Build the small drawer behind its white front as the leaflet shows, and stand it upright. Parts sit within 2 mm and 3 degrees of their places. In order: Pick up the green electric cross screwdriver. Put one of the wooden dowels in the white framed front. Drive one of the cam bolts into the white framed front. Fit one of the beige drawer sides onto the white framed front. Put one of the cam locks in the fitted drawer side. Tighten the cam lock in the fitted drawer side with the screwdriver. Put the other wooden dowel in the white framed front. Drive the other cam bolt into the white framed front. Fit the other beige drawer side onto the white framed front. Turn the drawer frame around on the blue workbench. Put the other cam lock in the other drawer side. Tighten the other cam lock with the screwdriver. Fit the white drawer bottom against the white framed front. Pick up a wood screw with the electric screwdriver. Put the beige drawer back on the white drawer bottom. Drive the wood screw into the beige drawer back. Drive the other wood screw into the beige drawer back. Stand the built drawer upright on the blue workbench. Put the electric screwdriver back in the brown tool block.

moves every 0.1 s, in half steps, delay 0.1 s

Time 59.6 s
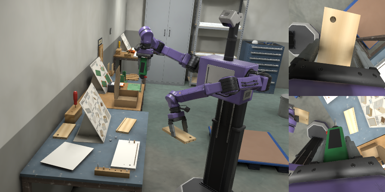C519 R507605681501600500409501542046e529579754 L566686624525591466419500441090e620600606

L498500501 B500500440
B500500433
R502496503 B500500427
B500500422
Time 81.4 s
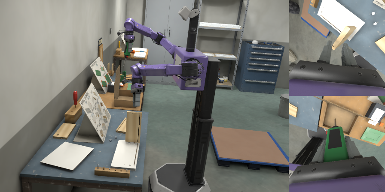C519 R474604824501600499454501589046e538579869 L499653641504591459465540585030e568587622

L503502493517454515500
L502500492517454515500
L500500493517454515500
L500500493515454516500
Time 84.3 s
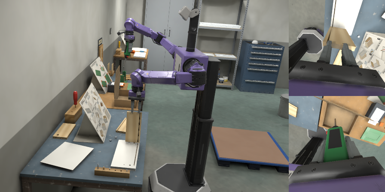C519 R474604824501600499454501589046e538579869 L499661638499600500400499506030e580595618

L501530497
L501532497
L501530497
L501532497
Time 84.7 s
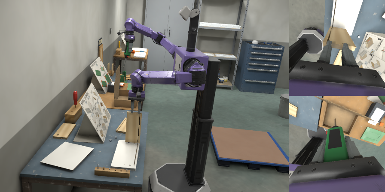C519 R475604824501600499454501589046e538579869 L499662638500600499400500506030e579595618

L501532497
L501534497
L501534497
L501536497
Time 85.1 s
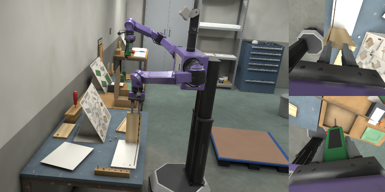C519 R475604825501600499454502589046e538579869 L499662638500600499400500506030e579595618

L501536497
L501538497
L499540496
hold
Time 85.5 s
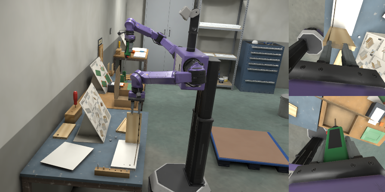C519 R475604825501600499454502589046e538579869 L499663639500600499400500506030e579595618

hold
hold
L502538496
L502542496
L501544497
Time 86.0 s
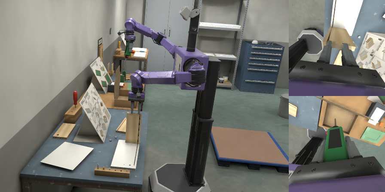C519 R475604825501600499454502589046e538579869 L499663639500600499400500506030e578595618

L499544496
L499544496
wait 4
L501546494
hold
hold
hold
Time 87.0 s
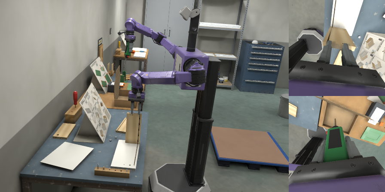C519 R475604825501600499454502589046e538579869 L499663639500600499400500506030e578595618

L501524494
L499500496
L497478495501500502500
L486456497498504504500
L453440495490512511500e476478506
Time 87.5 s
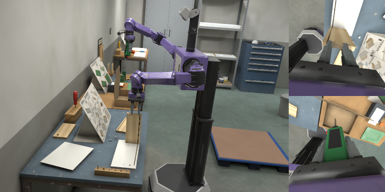C519 R474605824501600499454501589046e538579869 L499663638500600500400500506030e579595618

L419440493482522517500
L389452491475530521500
L374462490474534522497
L370470495472534523500
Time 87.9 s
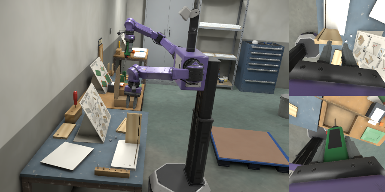C519 R475604824501600499454501589046e538579869 L489654637493599492401494516030e573590620

L372478502470534524500
L378484515468534524500e421476540
L387496524467534522500e424488540
L403520528465532520500
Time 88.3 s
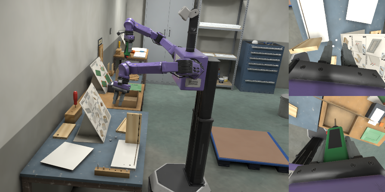C519 R474604824501600499454501589046e538579869 L468650637479596480407487535027e560583626

L425550528465532520500
L458584523466530517500
L488612518468528516500e472532509
L512630514468524514500e474544505
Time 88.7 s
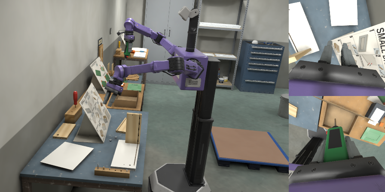C519 R474604824501600499454501589046e538579869 L454656641465588467417487554027e549584631

L522636515468522514500
L524638515469522511500
L525638517469522511500
L524638515471522510500e457564529
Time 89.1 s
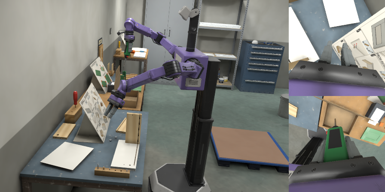C519 R474604824501600499454501589046e538579869 L456677643454578457425492566027e545590633

L523634513473520510500e458574530
L518622510481516508500e465576530
L511602505
L507568503495504503500
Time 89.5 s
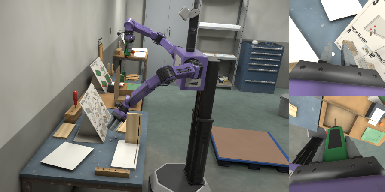C519 R474604824501600499454502589046e538579869 L459698646446569452433499574027e538601638

hold
L503512501
hold
hold
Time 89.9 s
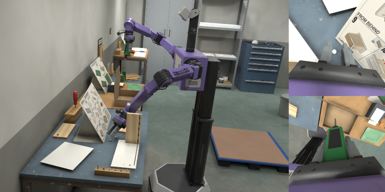C519 R474604824501600499454501589046e538579869 L460707646444567451434500575027e535606641

hold
L503516498
L505530497
L505536497
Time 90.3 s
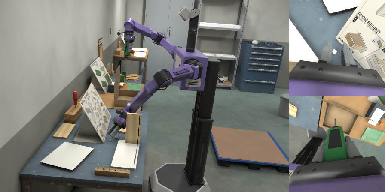C519 R474604824501600499454501589046e538579869 L460707646444567451434500575027e535607641

L502532499
L502526499
L500522500
L502514499
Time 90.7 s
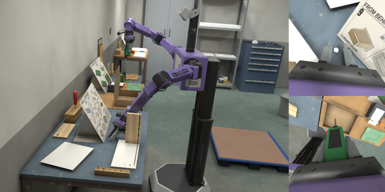C519 R474604824501600499454501589046e538579869 L460713646444567451434500575027e534610643

hold
hold
hold
L500500500500498500473
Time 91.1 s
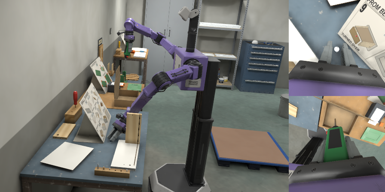C519 R474604824501600499454501589046e538579869 L460714646444567451434500575027e533611643

hold
hold
hold
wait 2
L501470502500502500500e510480486
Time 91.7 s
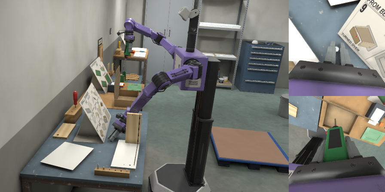C519 R474604824501600499454501589046e538579869 L460714646444567451434500575013e533611644

L503446501498504497500e516464477
L508434502491512489500e519454474
L517448503484518479500
L522466505477524472500
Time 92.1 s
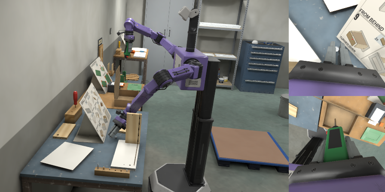C519 R474604824501600499454501589046e538579869 L461707646445567451437504577013e535607641

L522476505475528469500
L522484505472528468500
L522486505472528468500
L523488506472528468500
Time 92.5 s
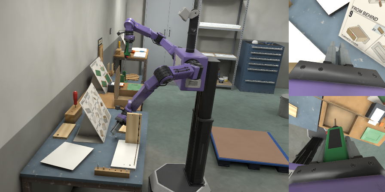C519 R474604824501600499454501589046e538580868 L464703647448569450451525584013e535601640

L523488506475528469500e492478510
L523488506475530469500e496482505
L525490505475528469500
L525492505475530469500
